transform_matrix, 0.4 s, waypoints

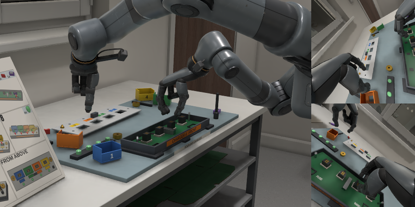R 483 27 82, 4 3 -100, 100 -1 4, 20, tips 16 28 123, 25 65 125, 6 64 124, -13 42 59. L 631 222 122, 5 -1 -100, -63 78 -3, 23, tips 17 -22 124, 26 -78 125, 6 -44 75, -13 -40 67. Base. Camera -139 1297 476, 45 -85 -26, -88 -48 4
right matrix: 0.008 0.999 0.038 0.483 1.000 -0.009 0.027 0.027 0.027 0.038 -0.999 0.082; gripper: 0.020; thumb: 0.016 0.028 0.123; index: 0.025 0.065 0.125; middle: 0.006 0.064 0.124; ring: -0.013 0.042 0.059
left matrix: -0.775 -0.630 0.045 0.631 -0.631 0.776 -0.008 0.222 -0.030 -0.035 -0.999 0.122; gripper: 0.023; thumb: 0.017 -0.022 0.124; index: 0.026 -0.078 0.125; middle: 0.006 -0.044 0.075; ring: -0.013 -0.040 0.067
base: 0.000 0.000 0.000

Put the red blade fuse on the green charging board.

right matrix: 0.007 1.000 0.028 0.483 1.000 -0.008 0.025 0.027 0.025 0.028 -0.999 0.120; gripper: 0.026; thumb: 0.017 0.025 0.123; index: 0.025 0.068 0.125; middle: 0.006 0.068 0.124; ring: -0.013 0.040 0.066
left matrix: -0.660 -0.747 0.082 0.670 -0.749 0.663 0.010 0.224 -0.062 -0.055 -0.997 0.120; gripper: 0.002; thumb: 0.018 -0.037 0.121; index: 0.025 -0.056 0.121; middle: 0.006 -0.044 0.073; ring: -0.013 -0.040 0.065
